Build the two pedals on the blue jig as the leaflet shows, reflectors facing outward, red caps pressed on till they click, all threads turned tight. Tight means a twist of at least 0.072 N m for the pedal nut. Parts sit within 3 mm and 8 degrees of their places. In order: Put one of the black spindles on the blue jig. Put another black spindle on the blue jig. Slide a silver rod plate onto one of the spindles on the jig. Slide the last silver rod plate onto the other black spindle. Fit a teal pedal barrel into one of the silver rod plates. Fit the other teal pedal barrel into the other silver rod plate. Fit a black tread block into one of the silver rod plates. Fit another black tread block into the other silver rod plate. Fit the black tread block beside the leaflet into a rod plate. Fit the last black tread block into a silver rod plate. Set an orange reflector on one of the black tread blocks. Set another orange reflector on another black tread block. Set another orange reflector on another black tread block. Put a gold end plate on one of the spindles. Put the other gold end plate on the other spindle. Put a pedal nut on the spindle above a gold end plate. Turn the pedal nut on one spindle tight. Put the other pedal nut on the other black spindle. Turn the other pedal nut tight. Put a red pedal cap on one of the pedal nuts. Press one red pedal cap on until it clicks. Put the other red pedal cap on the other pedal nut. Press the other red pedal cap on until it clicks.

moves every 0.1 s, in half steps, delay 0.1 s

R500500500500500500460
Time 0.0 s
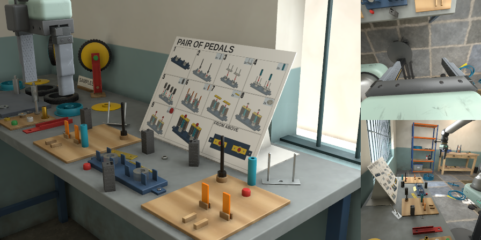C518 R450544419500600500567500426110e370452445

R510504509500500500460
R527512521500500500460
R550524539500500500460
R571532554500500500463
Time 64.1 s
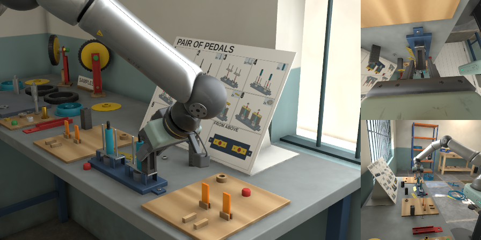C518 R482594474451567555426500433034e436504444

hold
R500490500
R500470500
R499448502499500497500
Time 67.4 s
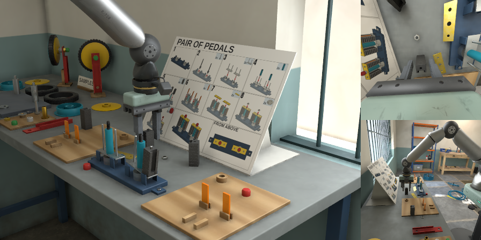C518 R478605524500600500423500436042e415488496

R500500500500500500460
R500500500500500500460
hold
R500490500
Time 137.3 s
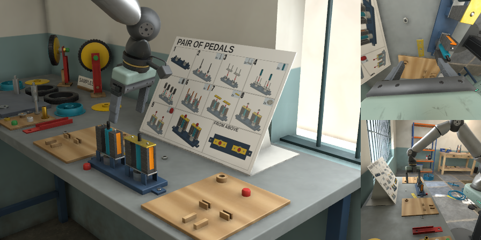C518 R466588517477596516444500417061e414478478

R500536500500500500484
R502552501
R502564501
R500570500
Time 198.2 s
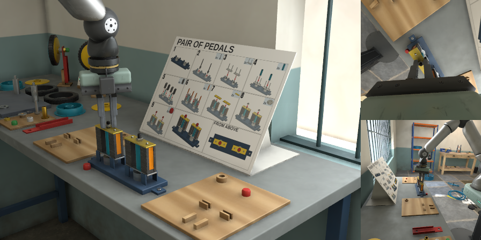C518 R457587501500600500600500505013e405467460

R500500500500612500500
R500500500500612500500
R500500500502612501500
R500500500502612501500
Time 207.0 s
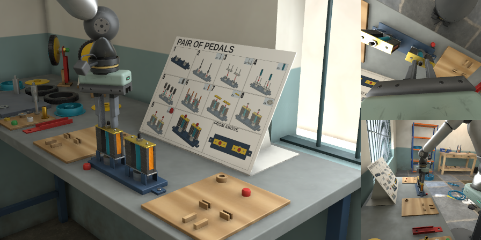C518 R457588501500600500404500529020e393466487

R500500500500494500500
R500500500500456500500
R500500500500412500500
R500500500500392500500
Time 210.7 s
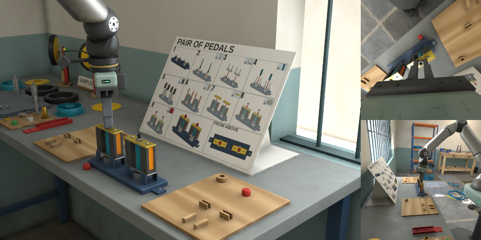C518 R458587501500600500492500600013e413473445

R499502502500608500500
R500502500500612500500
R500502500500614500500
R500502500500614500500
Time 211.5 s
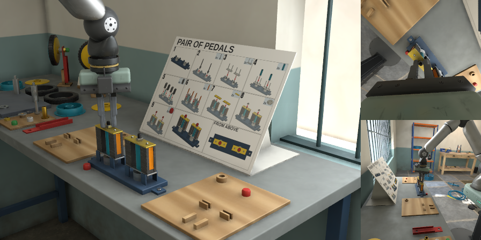C518 R458587501500600500600500492013e405467461

R500502500500612500500
R500502500500614500500
R498502499500612500500
R500502500500612500500e490498524
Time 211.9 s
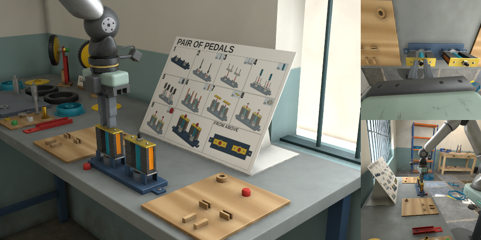C518 R458587501500600500558500419013e401465469

R500502500500614500500
R500502500500612500500
R500502500500612500500
R500502500500612500500
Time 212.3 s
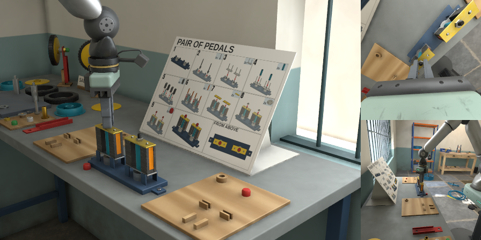C518 R458587501500600500475500403013e399465475

R500502500500612500500
R498502499500612500500
R498502499500612500500
R499502502500612500500
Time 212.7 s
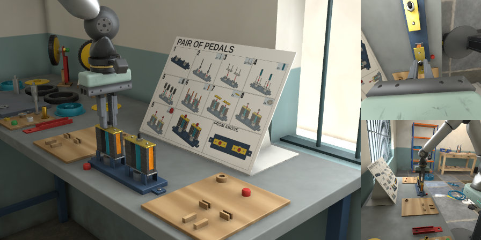C518 R457587501500600500410500457013e395465482

R499502502500612500500
R500502500500608500500
R500502500500570500500
R500502500500524500500
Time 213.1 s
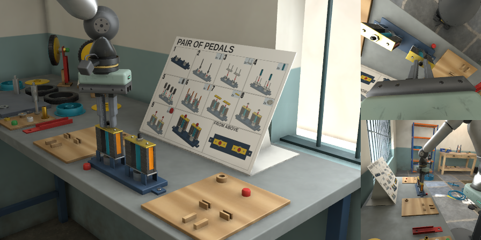C518 R457587501500600500404500528013e393466488

hold
hold
R500502500500500500510
R500502500500500500507
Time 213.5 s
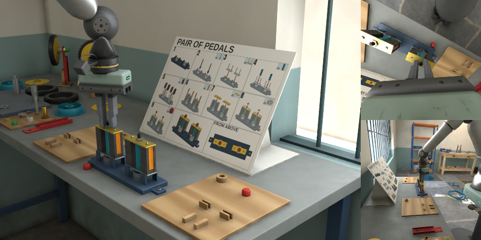C518 R457587501500600500405500530024e393466488

hold
hold
R500500500500478500500e506498487
R500500500500432500500
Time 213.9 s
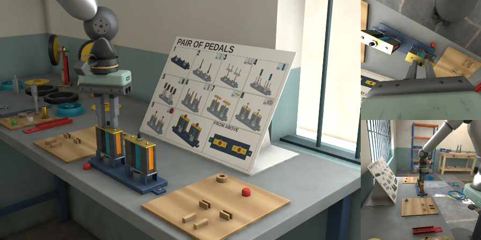C518 R457588501500600500403500523020e393466487

R500498500500398500500
R500498500500388500500
R500500500500388500500
R500500500500386500500
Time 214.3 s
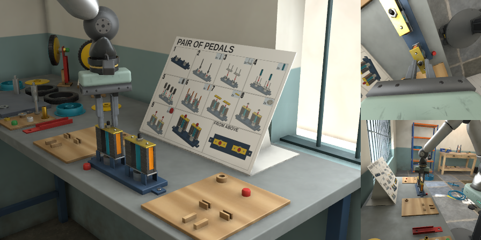C518 R457587501500600500417500444020e396465480

R500500500500388500500
R500500500500388500500
R500500500500388500500
R500500500500388500500
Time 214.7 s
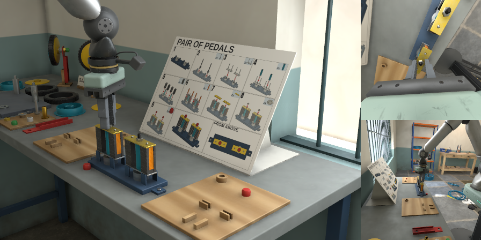C518 R457587501500600500489500401020e399465474

R500500500500388500500e517502466
R500500500500388500500
R501500498500386500500
R500500500500386500500
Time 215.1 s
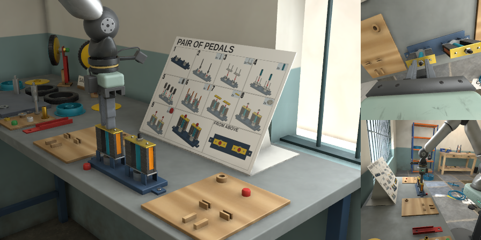C518 R457587501500600500570500428020e402466467

R500500500500388500500
R500500500500388500500
R500500500500388500500
R500500500500388500500
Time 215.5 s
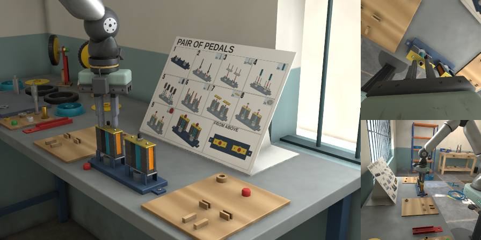C518 R457587501500600500600500507020e405467460

R500500500500388500500e516512463
R500500500500388500500
R500500500500388500500
R500500500501388498500
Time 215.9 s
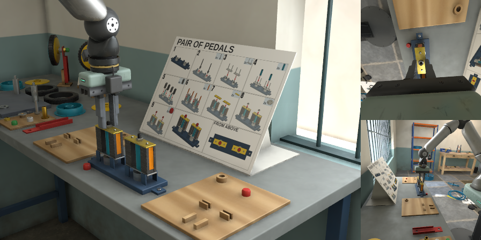C518 R457587501500600500559500581020e409470452

R500500500500388500500
R500500500500388500500
R502500501500410500500e518520464
R500500500500456500500
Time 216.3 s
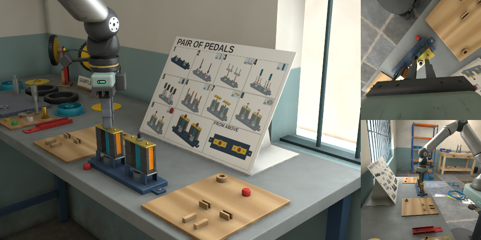C518 R457587501500600500483500599020e413474444

R500500500500488500500
hold
hold
R500500500500502500488
hold
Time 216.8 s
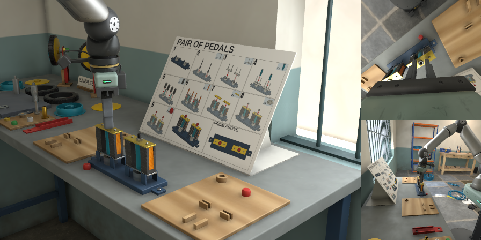C518 R458587501500600500477500597020e413474444

hold
hold
hold
hold
hold
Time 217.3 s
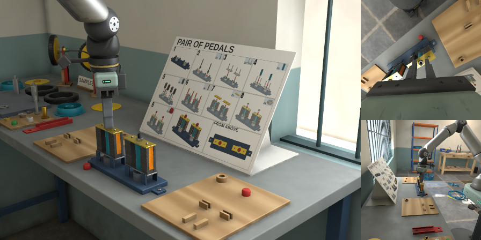C518 R457587501500600500478500598013e413474444

hold
R500500500500522500494
R500500500500568500500
R500500500500600500500
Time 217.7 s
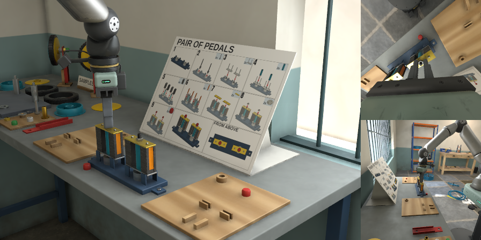C518 R458587501500600500492500600013e412473446

R500500500500610500500
R498500499500614500500
R500502500500614500500
R500502500500612500500
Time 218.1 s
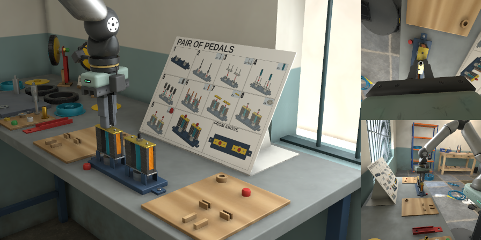C518 R457587501500600500571500571013e408469455

R500502500500612500500
R500502500500614500500
R500502500500614500500
R500502500499614502500
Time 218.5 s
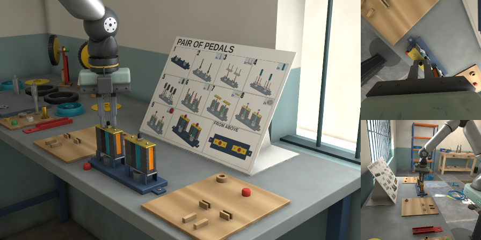C518 R458587501500600500600500491013e404466462

R500502500499614502500
R500502500500612500500e490496524
R498502499500612500500
R498502499500614500500
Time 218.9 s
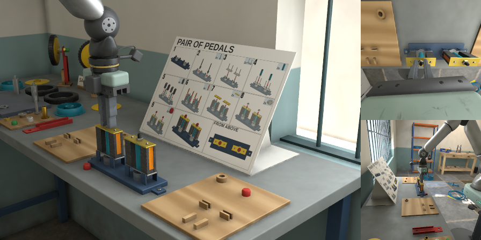C518 R458587501500600500557500418013e401465469

R500502500500614500500
R500502500499612502500
R500502500499612502500
R500502500500614500500
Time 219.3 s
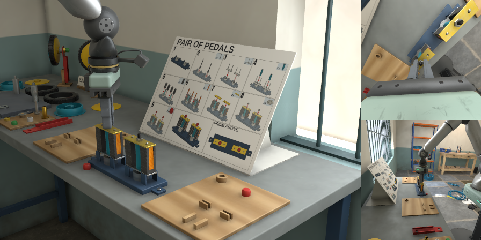C518 R458587501500600500473500404013e398465476

R500502500500614500500
R500502500500612500500
R500502500500612500500
R498502499500602500500
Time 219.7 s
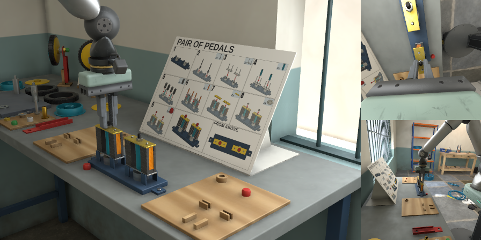C518 R458587501500600500409500459013e395466483

R500502500500580500500
R500502500500562500500e496504511
R500502500499556502500
R500502500499556502500
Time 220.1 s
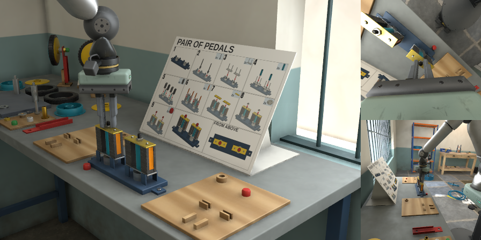C518 R458587501500600500401500517014e394466486

R500502500500558500500
R498502499500558500500
R498502499500556500500
R500502500500544500500
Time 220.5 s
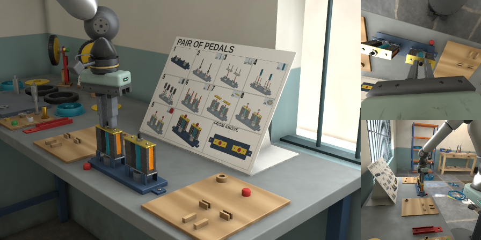C518 R457587501500600501418500557015e392467490

R500500500500522500500
hold
hold
R500500500499500502510
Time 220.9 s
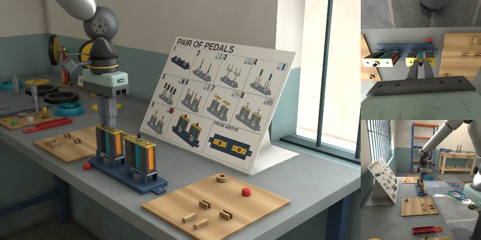C518 R457587501500600500428500569015e392467491

R500500500499500502509
R500500500500500500500
hold
R500498500
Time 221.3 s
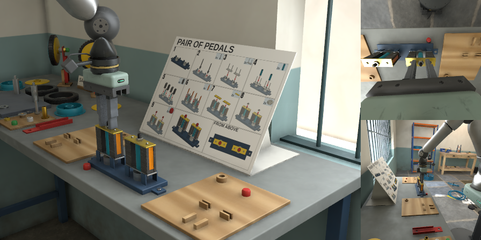C518 R457587501500600500428500569024e392467491

R502482501
R504464499
R521462488500496500500
R544472474500494500500
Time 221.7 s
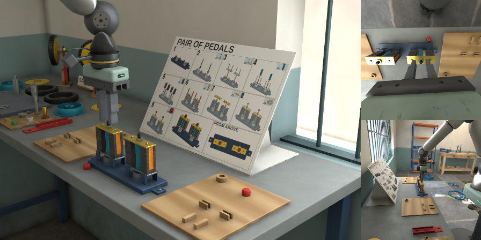C518 R458582501500600500427500569024e390466489

R574488459500490500500
R597506447500486500500
R607518440500482500500
R607524440500480500500
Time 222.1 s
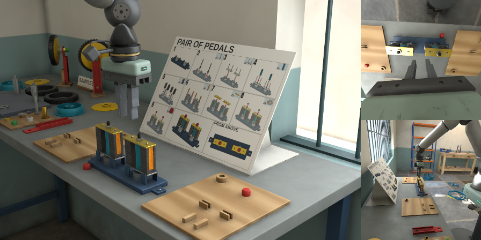C518 R476581491500600500421500562024e404473487

R606528439500480500500
R606532439501480498500
R605534441501480498500
R604536443501480498500
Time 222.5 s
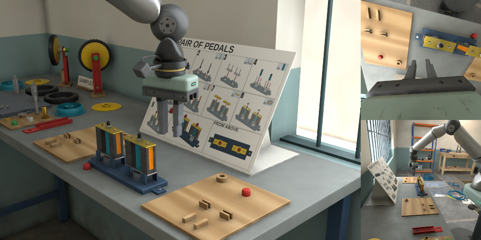C518 R500587477499600500413499549024e423489480

R602540443501480498500
R600540444501482498500
R589536451501486498500
R574532461501490498500
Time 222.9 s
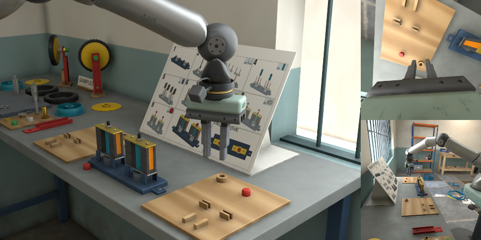C518 R523596465499600500407499535024e438513469

R549526472501494498500
R530520484499496497500
R516508495
R507504498500500500500
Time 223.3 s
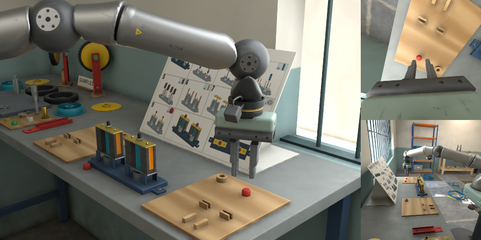C518 R532601460500600500405500531024e443528463

hold
R500500500
hold
hold
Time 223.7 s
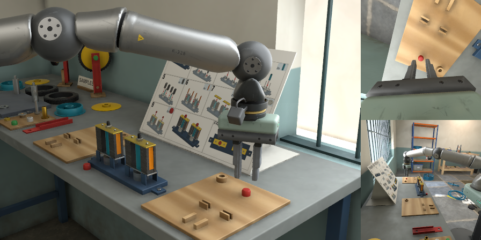C518 R533601460500600500405500531024e443529462

R500522500500500500510
R501542503
R501546503
R500534500
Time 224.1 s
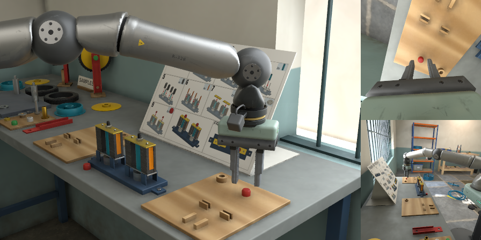C518 R533607460499600500405499531034e444533462

R500518500
R500506500
hold
hold
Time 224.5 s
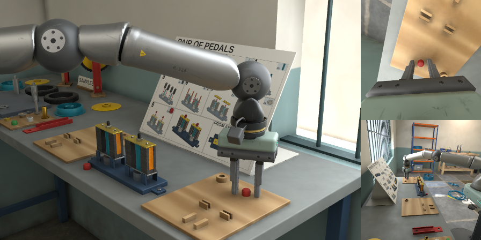C518 R533611460500600500405500531034e444534462

R500500500500500500466
hold
hold
hold
R497490501
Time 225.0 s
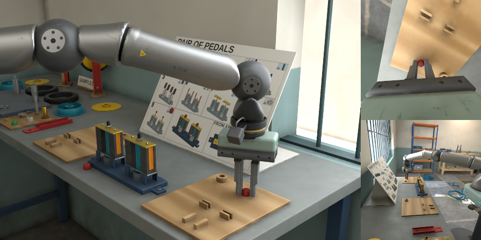C518 R533611460500600500405500531017e444534462

R493472502500498500500
R477456507500496500500
R455448517500494500500
R433444527500490500500
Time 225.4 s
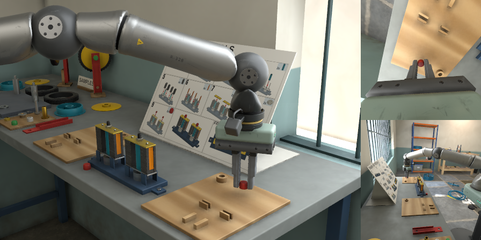C518 R529604461500600500404500529017e441518467

R414442531500488500500
R401442533499486502500e432372529
R394444535499484502500
R394450535499484502500
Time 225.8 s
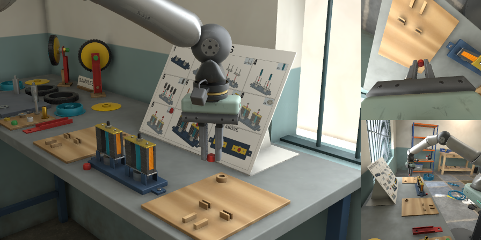C518 R510591468501600500402501519017e425490473

R394454537499486502500
R399462535499488504500
R411474530499490504500
R429486524499492502500
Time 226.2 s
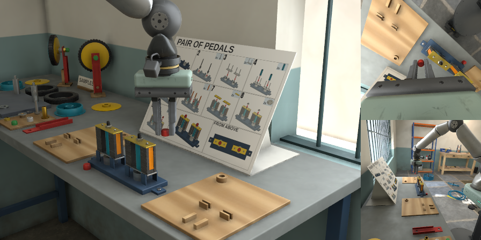C518 R487581476500600500400500509017e409473476

R453500516
R474510510499498502500
hold
hold
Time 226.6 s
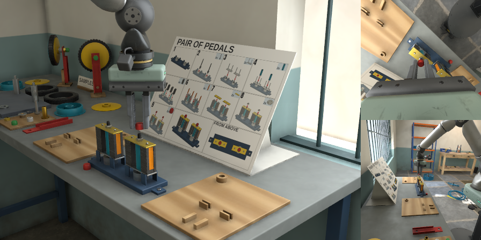C518 R478581479500600500400500506017e404470477

R500500500
hold
R500502500
R500506500
R500510500
